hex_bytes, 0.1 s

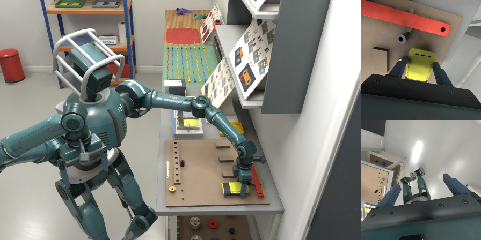R -277 692 723, 0 100 0, -80 0 -60, 110. L 277 1046 1025, 0 100 0, 5 0 -100, 65. Base. Camera 1094, 1 56 83, 100 -1 0

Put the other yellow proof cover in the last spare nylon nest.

8008008008008008000007CB7017A38008008007FC800800800
